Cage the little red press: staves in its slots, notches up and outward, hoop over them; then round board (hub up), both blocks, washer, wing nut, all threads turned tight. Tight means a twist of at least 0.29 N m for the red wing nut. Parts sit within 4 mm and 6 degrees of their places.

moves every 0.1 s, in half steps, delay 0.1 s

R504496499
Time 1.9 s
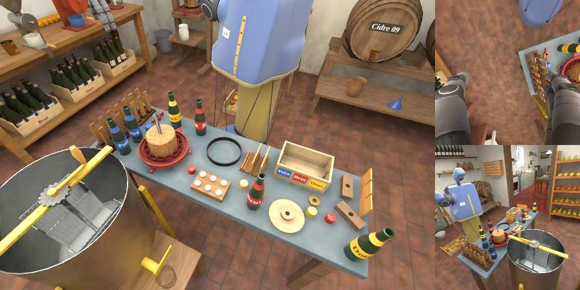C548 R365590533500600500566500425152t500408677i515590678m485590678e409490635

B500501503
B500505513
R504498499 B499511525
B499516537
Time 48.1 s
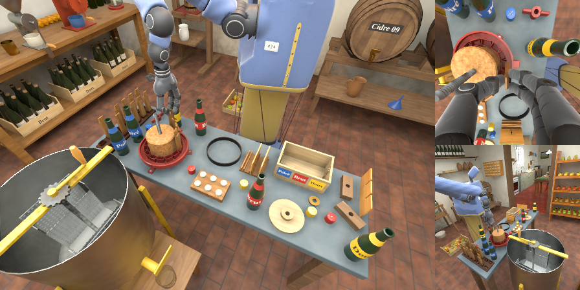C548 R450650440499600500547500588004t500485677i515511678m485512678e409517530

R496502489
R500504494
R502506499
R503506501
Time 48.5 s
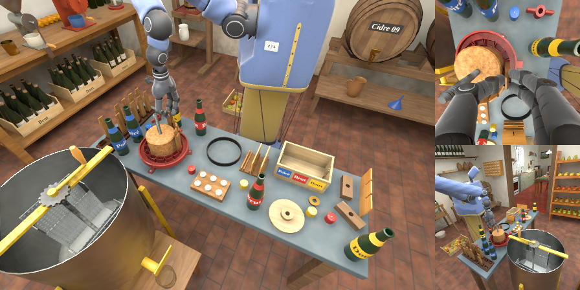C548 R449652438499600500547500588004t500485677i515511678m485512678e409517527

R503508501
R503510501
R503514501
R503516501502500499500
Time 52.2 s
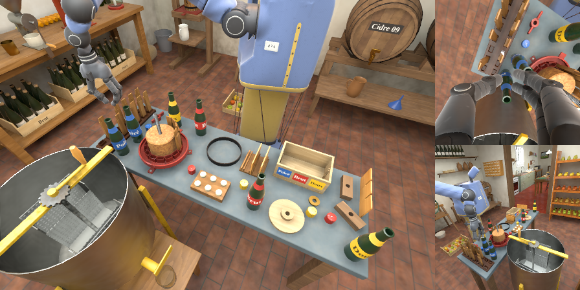C548 R383639443504600500599496489019t500478677i515520678m485520678e407520546

R427558509499534504500
R454556506499526503500
R477552505499520503500
R493538504501512504500
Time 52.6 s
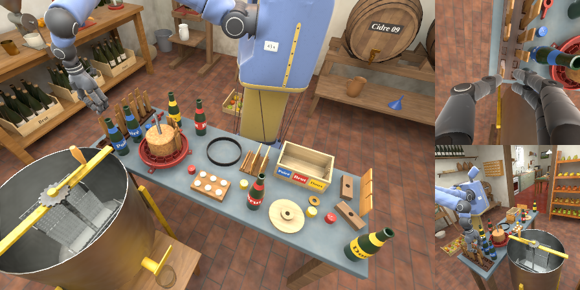C548 R366652445504600499593495462019t500478677i515520678m485520678e401531545

R501516504
hold
R503496501498500501500
hold
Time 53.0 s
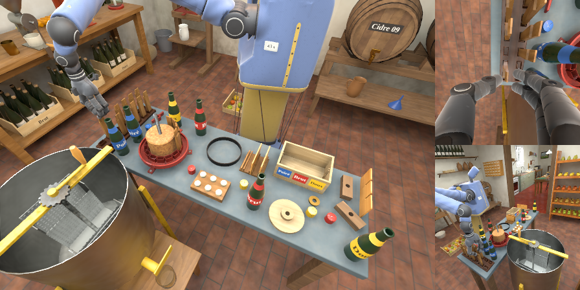C548 R365657445503600499590497457019t500478677i515520678m485520678e400534544

hold
R501512502
R500526500
R500532500
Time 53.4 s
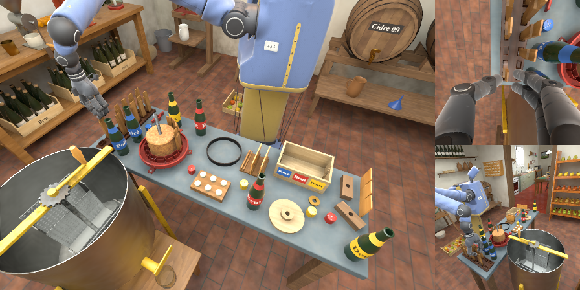C548 R365659445503600498590497457019t500478677i515520678m485520678e399535544

R503530501
R503520501
R503512503
R503504503
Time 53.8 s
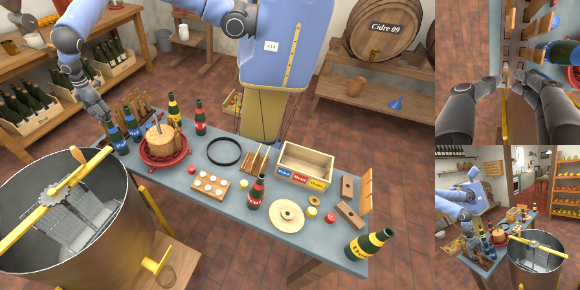C548 R365666445503600499590497457019t500478677i515520678m485520678e398539543

hold
hold
Rt500505500i500496500m500496500
R503496501t500506500i500495500m500495500
Ri500495500
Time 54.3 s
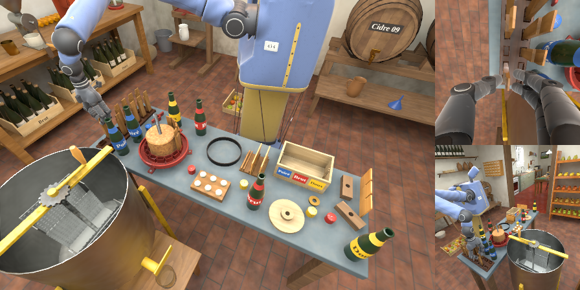C548 R365667445503600499590497457018t500479677i515520678m485519678e397539543

Rt500506500i500495500m500495500
Rt500506500i500495500m500495500
Rt500506500i500495500m500495500
Rt500502499i500499499m500499499
